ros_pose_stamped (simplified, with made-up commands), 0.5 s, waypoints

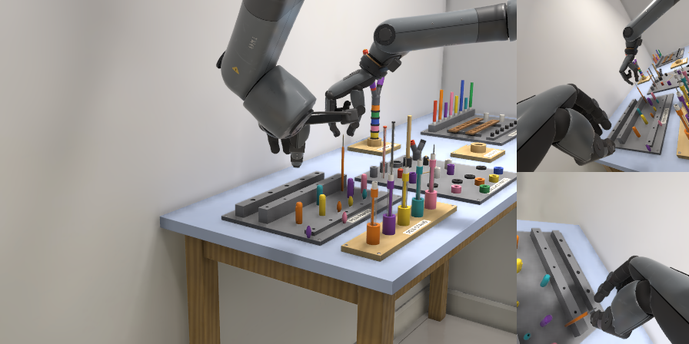R 596 -358 143, 0 0 -100, 92 39 0, 4, tips 17 32 124, 25 61 125, 6 44 75, -13 40 66. L 487 87 207, 17 -48 -86, -50 71 -50, 14, tips 17 -32 124, 25 -62 124, 6 -62 125, -14 -63 121. Camera -12 1062 491, 48 -83 -28, -87 -50 -1
right_pose: {position: {x: 0.5963, y: -0.3578, z: 0.1425}, orientation: {x: 0.552, y: 0.834, z: 0.002, w: 0.001}}
right_gripper: {position: 0.0042}
right_thumb: {thumb_x: 0.0170, thumb_y: 0.0317, thumb_z: 0.1235}
right_index: {index_x: 0.0248, index_y: 0.0611, index_z: 0.1251}
right_middle: {middle_x: 0.0056, middle_y: 0.0437, middle_z: 0.0749}
right_ring: {ring_x: -0.0131, ring_y: 0.0401, ring_z: 0.0662}
left_pose: {position: {x: 0.4869, y: 0.0870, z: 0.2068}, orientation: {x: -0.275, y: 0.924, z: -0.265, w: 0.012}}
left_gripper: {position: 0.0140}
left_thumb: {thumb_x: 0.0166, thumb_y: -0.0317, thumb_z: 0.1241}
left_index: {index_x: 0.0249, index_y: -0.0621, index_z: 0.1245}
left_middle: {middle_x: 0.0056, middle_y: -0.0624, middle_z: 0.1249}
left_ring: {ring_x: -0.0140, ring_y: -0.0626, ring_z: 0.1212}

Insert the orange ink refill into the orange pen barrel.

right_pose: {position: {x: 0.5964, y: -0.3572, z: 0.1315}, orientation: {x: 0.552, y: 0.834, z: 0.002, w: 0.002}}
right_gripper: {position: 0.0033}
right_thumb: {thumb_x: 0.0170, thumb_y: 0.0332, thumb_z: 0.1235}
right_index: {index_x: 0.0249, index_y: 0.0591, index_z: 0.1251}
right_middle: {middle_x: 0.0056, middle_y: 0.0438, middle_z: 0.0750}
right_ring: {ring_x: -0.0132, ring_y: 0.0401, ring_z: 0.0659}
left_pose: {position: {x: 0.4868, y: 0.0870, z: 0.2068}, orientation: {x: -0.275, y: 0.924, z: -0.265, w: 0.012}}
left_gripper: {position: 0.0138}
left_thumb: {thumb_x: 0.0169, thumb_y: -0.0312, thumb_z: 0.1235}
left_index: {index_x: 0.0245, index_y: -0.0618, index_z: 0.1253}
left_middle: {middle_x: 0.0056, middle_y: -0.0628, middle_z: 0.1245}
left_ring: {ring_x: -0.0144, ring_y: -0.0625, ring_z: 0.1212}
